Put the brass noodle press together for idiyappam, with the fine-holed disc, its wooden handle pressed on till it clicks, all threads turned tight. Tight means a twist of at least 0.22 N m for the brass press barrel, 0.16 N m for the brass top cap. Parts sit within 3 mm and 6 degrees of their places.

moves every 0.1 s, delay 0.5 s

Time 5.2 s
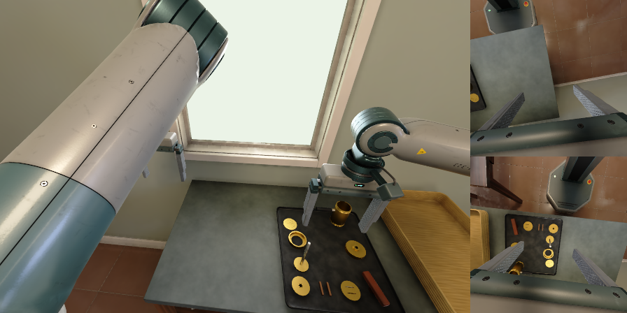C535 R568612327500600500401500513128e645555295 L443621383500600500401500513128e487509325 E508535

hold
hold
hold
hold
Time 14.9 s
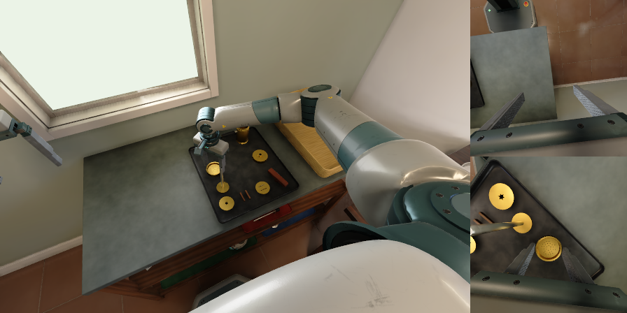C551 R484679372500600500413500549076e565588360 L367615324500600500410500456128e437503301 E474552

R515465521500484500500
R524461534500476500500
R532462546500471499500
R535463551500468499500
R537465553500468499500
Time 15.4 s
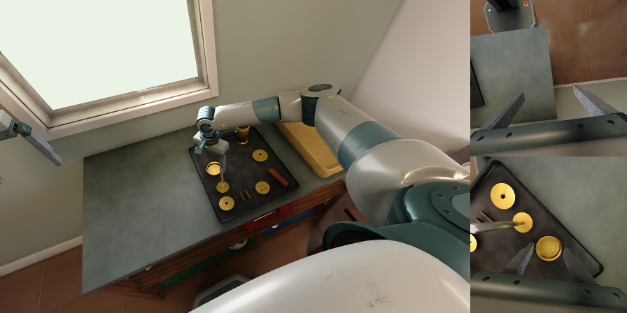C551 R484676373500600500411500546076e566586361 L367615324500600500410500456128e437503301 E474552

R537465553500468500500
R537465553500467500500
R537467552500468500500
R535474550501469500500
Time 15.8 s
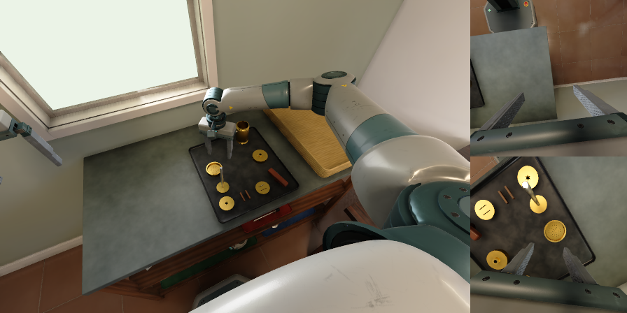C551 R493664386500600500402500518076e572577363 L367615324500600500410500456128e436503301 E474552

R532484546501472500500
R524497533501478500500
R514506520501484499500
R506507508
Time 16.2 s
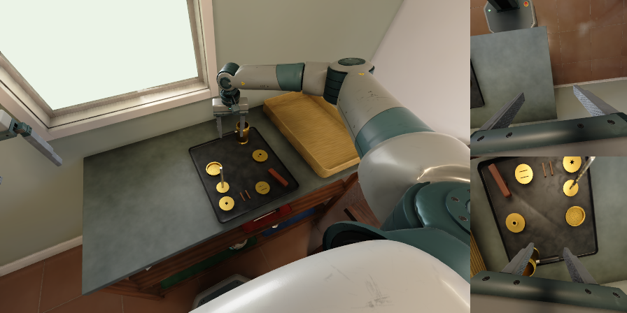C551 R505654403500600499402500482076e578570363 L367615324500600500410500456128e436503301 E474552

hold
hold
hold
R501507500500500500500
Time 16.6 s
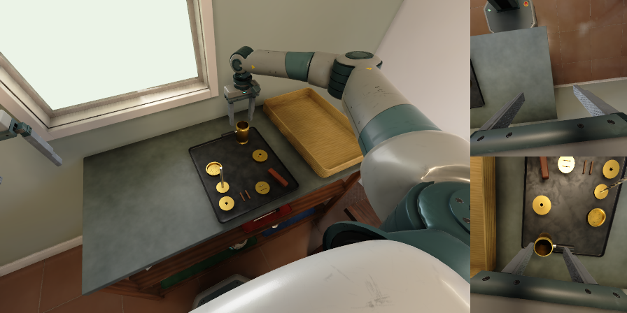C551 R513651416499600500410499457076e579568363 L367615324500600500410500456128e436503301 E474552

R502514502
R502520502
R502521502
R501518500
R500514499
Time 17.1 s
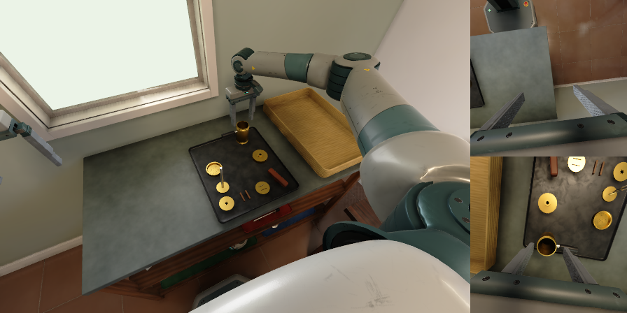C551 R514652417500600500411501454076e579568363 L367615324500600500410500456128e436503301 E474552

R500508498
hold
hold
hold
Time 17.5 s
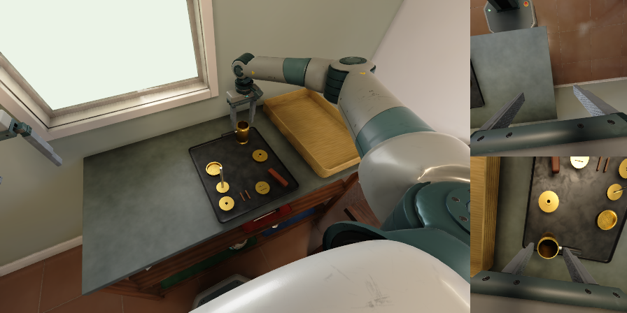C551 R515659418500600500411500454076e577572363 L367615324500600500410500456128e436503301 E474552

R500499499500500500460
R500499499500500500460
R500498499500500500460
R500498499500500500490
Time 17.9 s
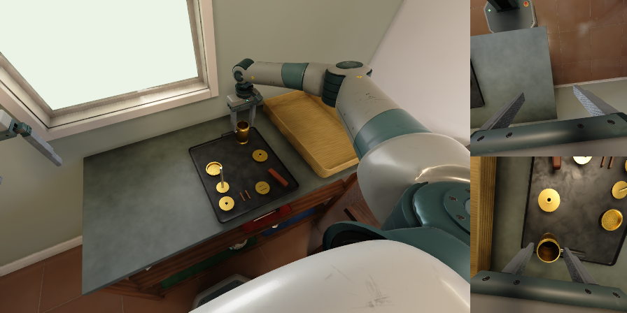C551 R515662418500600500411500454076e577573363 L367615324500600500410500456128e436503301 E474552

R499497498500499500490
R496487493500496500490
R491478486500491500500
R479474469500483501500
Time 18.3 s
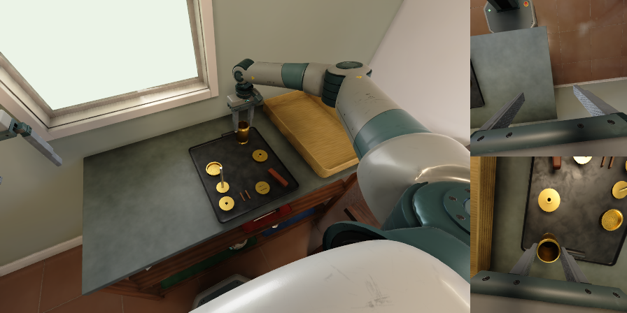C551 R515662418500600500411500454058e577573363 L367615324500600500410500456128e437503301 E474552

R468478452500476501500e501488502
R459485439500471501500
R456489434500468500500
R455492432499468500500
R455493432499468500500
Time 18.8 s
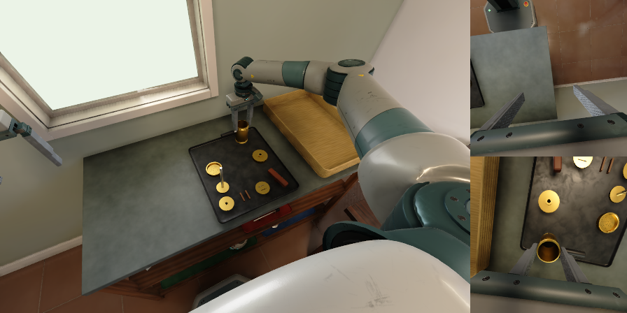C551 R513657415500600500416500447059e578571363 L367615324500600500410500456128e436503301 E474552

R458494436499469500500
R461494442500472500500
R470495455500478500500
R479495467500485500500
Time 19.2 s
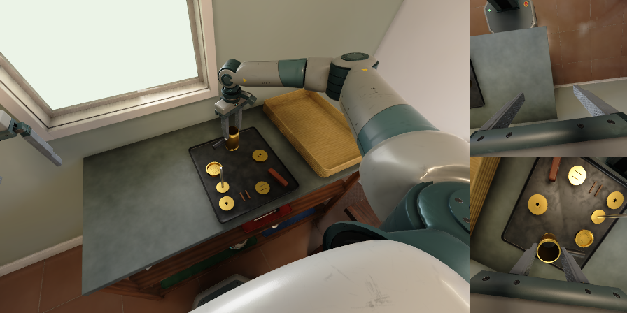C551 R499654395500600501438501422059e577568364 L367615324500600500410500456128e436503301 E474552

R488496481
R495497491499496500500
hold
hold
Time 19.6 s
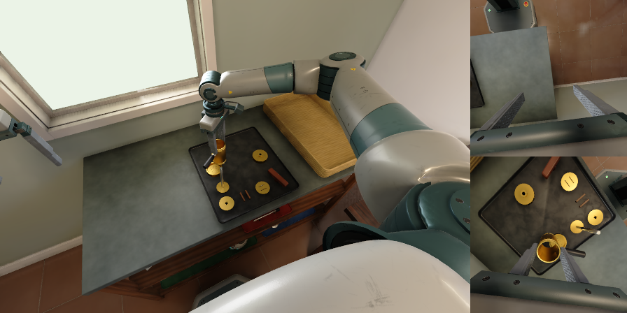C551 R487652376500600501466501406059e570568365 L367615324500600500410500456128e437503301 E474552

hold
R500503498
R500507499
R501512499
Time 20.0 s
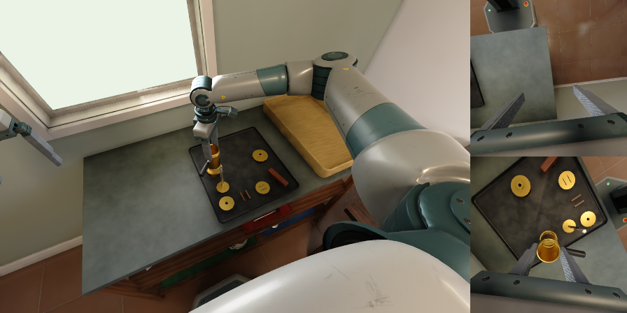C551 R484652372500600500473500404059e567568365 L367615324500600500410500456128e437503301 E474552

R501512499
R500511498
R500509498
R500507498
R500505499
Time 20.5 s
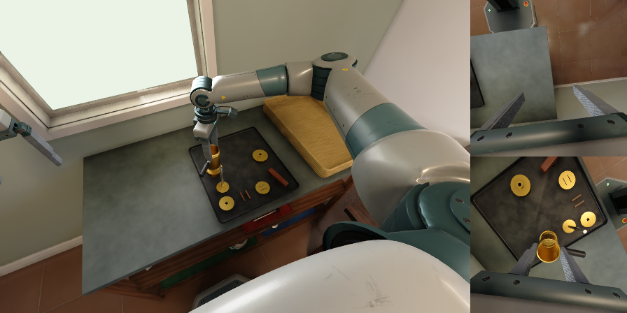C551 R484653372500600500473500404059e567570365 L367615324500600500410500456128e437503301 E474552

hold
hold
hold
hold
